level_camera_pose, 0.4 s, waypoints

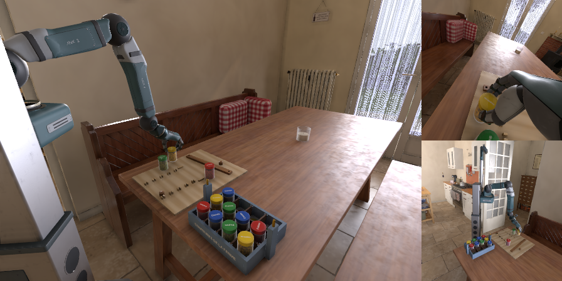R -211 464 1003, -16 94 32, 89 0 46, 39, tips 15 19 124, 24 74 125, 6 74 125. Base. Camera 1303, -1 39 92, 100 2 0
R447616501484594532589500546039t500500500i500500500m500500500 B500500500

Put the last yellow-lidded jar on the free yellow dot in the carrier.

R459601495487594532592500538025t501513498i499493499m500496499
